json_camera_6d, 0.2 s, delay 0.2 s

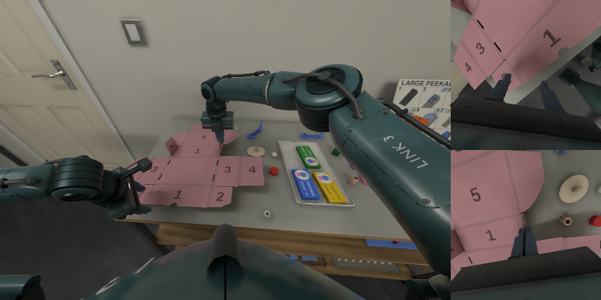R -19 -41 603, 8 67 73, 99 5 -14, 2. L -244 146 447, 5 46 88, 48 77 -43, 60. Base. Head 0 43. Camera 485, 0 -73 -68
{"right": {"position": [-0.019, -0.041, 0.603], "rotation": [0.131, -0.737, 0.663, 0.989, 0.046, -0.144], "gripper": 0.002}, "left": {"position": [-0.244, 0.146, 0.447], "rotation": [0.877, -0.445, 0.180, 0.477, 0.766, -0.430], "gripper": 0.060}, "base": [0.000, 0.000, 0.000], "head": [-0.001, 0.751]}

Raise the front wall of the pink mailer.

{"right": {"position": [-0.019, -0.041, 0.603], "rotation": [0.131, -0.735, 0.665, 0.988, 0.046, -0.144], "gripper": 0.000}, "left": {"position": [-0.235, 0.156, 0.460], "rotation": [0.967, -0.252, 0.040, 0.245, 0.874, -0.420], "gripper": 0.060}, "base": [0.000, 0.000, 0.000], "head": [0.002, 0.751]}
